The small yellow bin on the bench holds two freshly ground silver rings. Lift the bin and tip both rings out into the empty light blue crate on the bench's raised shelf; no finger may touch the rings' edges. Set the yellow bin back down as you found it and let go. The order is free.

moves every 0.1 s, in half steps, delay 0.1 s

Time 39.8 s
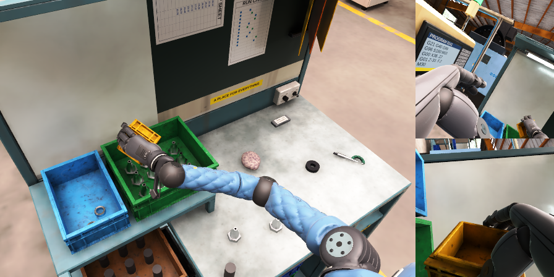C547 R454698432487555582415451519095t517489622i529604624m506598626r482611619e554710395 L471646267513528595595526480096t517513622i529394623m506393625r482393621e489708177

R567496554467514513500i505488503r497493503
R567498554470512512500i505488503r497492503
R568498553470512512500i505488503r497491503
R568498553469514514500i505488503r497491503
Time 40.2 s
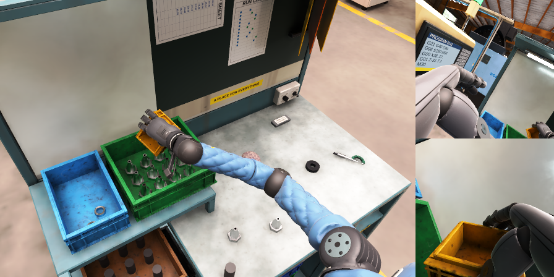C547 R468698445488573568423450540095t517490622i529604624m506598626r482611619e565707400 L471646267513528595595526480096t517513622i529394624m506393625r482393621e489708177

R568500555471514515500i505488503r497492503
R568502555472512516500i505488503r497493503
R570504554471512518500i505488503r497493503
R568506553471514518500i505488503r497492503
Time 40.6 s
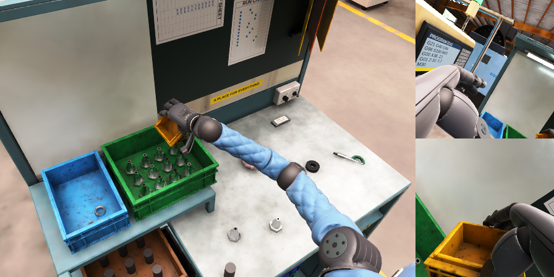C547 R483699457484585550433454558095t517490622i529604624m506598626r482611619e575704404 L471646267513528595595526480096t517513622i529394624m506393625r482393621e489708177

R566508551472514516500i505488503r497491503
R568512550473514519500i505488503r497491503e538492504
R566514549473514519500i505488503r497492503
R566520546474512520500i505488503r497493503
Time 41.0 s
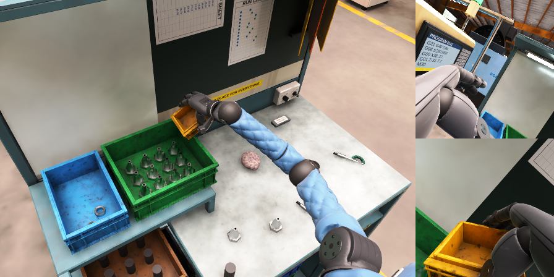C547 R497701469476592532446460574095t517490622i529604624m506598626r482611619e585702405 L471646267513528595595526480096t517513622i529394623m506393625r482393621e489708177

R564526545474512520500i505488503r497493503
R561532542474514520500i505488503r497492503
R553538539476514522500i505488503r497491503
R550546534477514523500i505488503r497491503
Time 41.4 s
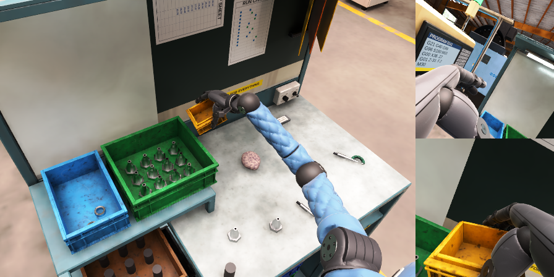C547 R510707479463592515460470586095t517490622i529604624m506598626r482611619e590705404 L471646267513528595595526480096t517513622i529394624m506393625r482393621e489708176

R545554530477512523500i505488503r496492503
R542562527477512523500i505488503r496493503
R536572523481514521500i505488503r496493503
R529584518486516515500i505488503r496492503
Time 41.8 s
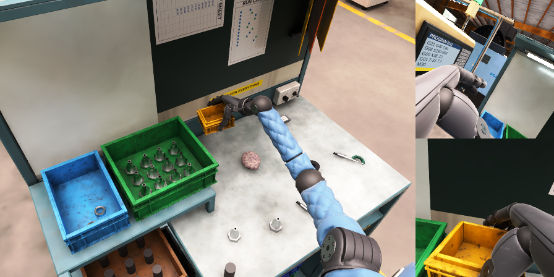C547 R519718487448585502473481594095t517490622i529604624m506598626r482611619e590712401 L471646267513528595595526480096t517513622i529394624m506393625r482393621e489708176

R523594513494516508500i505488503r496491503
R515600507499516502500i505488503r496491503
R504602501500514500500i505488503r496492503
R498602496501510498500i505488503r496493503
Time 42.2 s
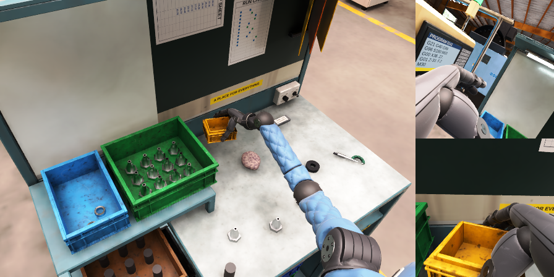C547 R524739491442581503486486598095t517490622i529604624m506598626r482611619e590720397 L471646267513528595595526480096t517513622i529394624m506393625r482393621e489708176

R489602489i505488503r496493503
R478596483i505488503r496492503
R467582477i505488503r496491503
R462566473i505488503r496490503
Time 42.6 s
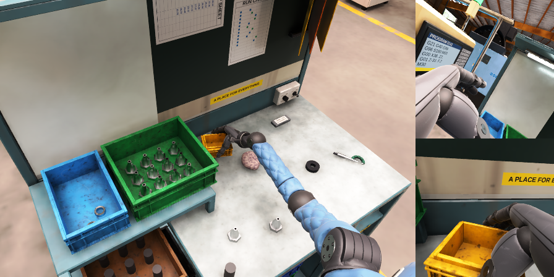C547 R521762489443582506490486598095t517490622i529604624m506598626r482611619e585727392 L471646267513528595595526480096t517513622i529394623m506393625r482393621e489708176

R464550472i505488503r496491503
R467538474i505488503r496493503
R475530480i505488503r496494502
R484528485i505488503r496493503
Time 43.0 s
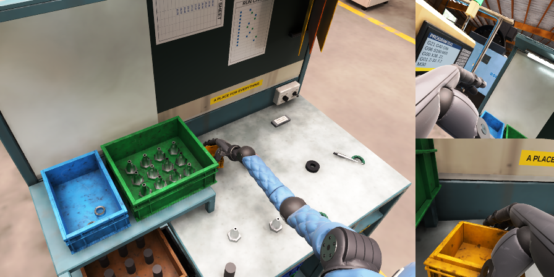C547 R513774484443582506490485598095t517490622i529604624m506598626r482610619e579730389 L471646267513528595595526480096t517513622i529394623m506393625r482393621e489708176

R493522489i505488503r496492503
R498516493i505488503r496493503
Ri505488503r496491503
Ri505488503r496491503
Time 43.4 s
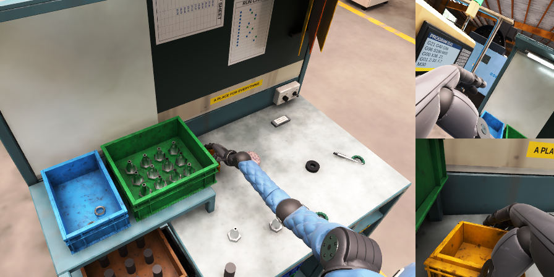C547 R510778483442581507490485598095t517490622i529604624m506598626r482611619e576731388 L471646267513528595595526480096t517513622i529394624m506393625r482393621e489708176

Ri505488503r496491503
Ri505488503r495493503
Rt497515503i502493503m500488500r498496502
Rt499503501i501498501m500497500r499499500
Rt500499500i500501500m500501500r500500499
Rt500499500m500501500r500500499
Ri500499500m500501500r500501499
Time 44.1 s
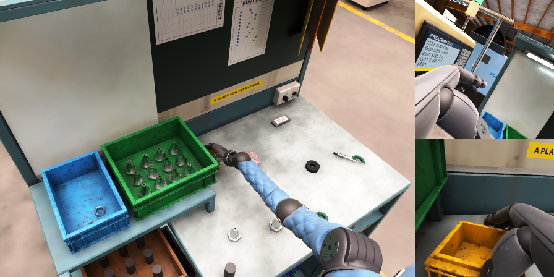C547 R510779483443581507490484598096t517486621i529608623m506600626r481612617e576731388 L471646267513528595595526480096t517513622i529394623m506393625r482393621e489708177

Rt500501501i500501500m500502501r500502499
R506502495t500496498i501508496m500510497r499508495
R516488492t500490494i501510493m500518491r499513491
R527466491t500486492i502514488m500519488r498518486
R541440489499500502500t500491495i501509492m500511492r499512491
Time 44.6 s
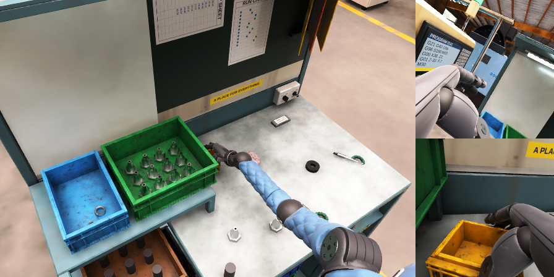C547 R511778482443582507490485598096t517479618i530614620m506610623r481620612e578732387 L471646267513528595595526480096t517513622i529394624m506393625r482393621e489708177

R548426484t500497498i500503497m500504497r500504497
R546420480t500501501i500499502r500498502
R543420477i500498502r500496503
R541420476r500495504
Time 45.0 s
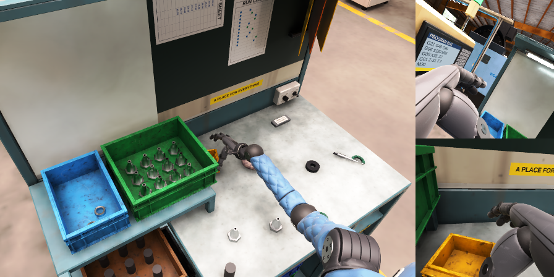C547 R520763480442581506490485598096t517471613i531621613m506621615r480630605e590735385 L471646267513528595595526480096t517513622i529394623m506393625r482393621e489708177

R540424475r501495504
R536432477r501495504
R527448481r500496503
R514472488r500496503
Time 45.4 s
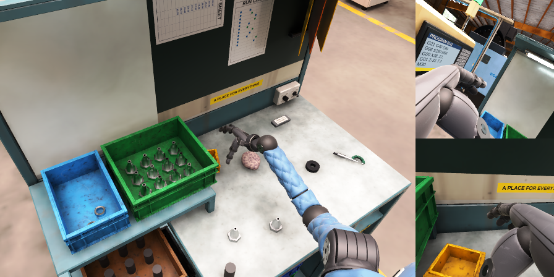C547 R529746475442581507490485598096t517471614i531620614m506621616r480624609e599735384 L471646267513528595595526480096t517513622i529394623m506393625r482393621e489708177

Rt500501500r500498502
hold
hold
hold
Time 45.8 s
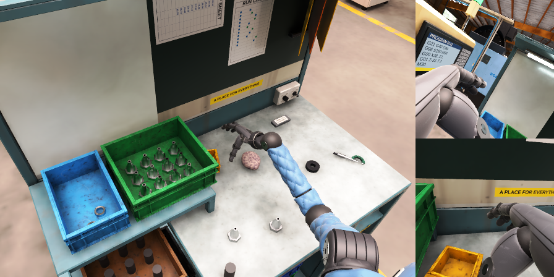C547 R530743474442581506490486598096t517472614i531620614m506621616r481621612e600734384 L471646267513528595595526480096t517513622i529394623m506393625r482393621e489708177

hold
R501500498
hold
R500500497
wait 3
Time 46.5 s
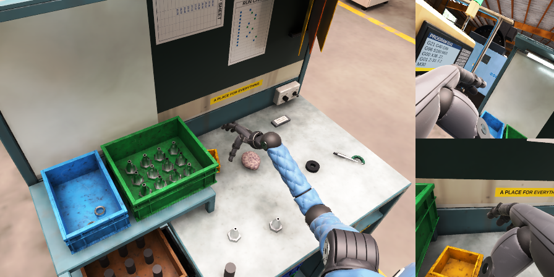C547 R530743474442581506490486598096t517472614i531620614m506621616r481621612e600734384 L471646267513528595595526480096t517513622i529394623m506393625r482393621e489708177

hold
hold
hold
hold
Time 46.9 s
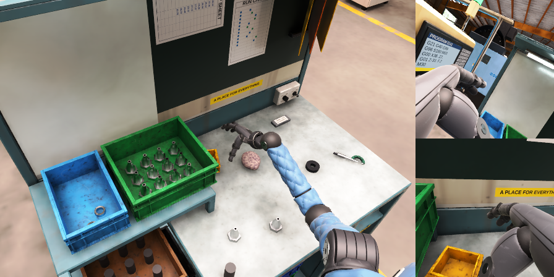C547 R530743474442581506490486598096t517472614i531620614m506621616r481621612e600734384 L471646267513528595595526480096t517513622i529394623m506393625r482393621e489708177

hold
hold
hold
hold
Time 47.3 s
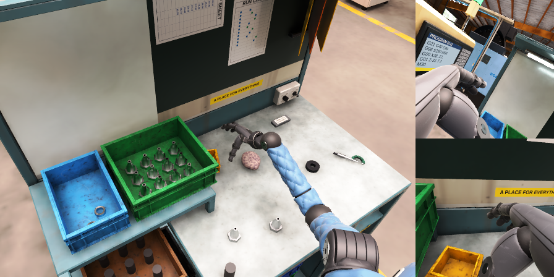C547 R530743474442581506490486598096t517472614i531620614m506621616r481621612e600734384 L471646267513528595595526480096t517513622i529394624m506393625r482393621e489708177

done
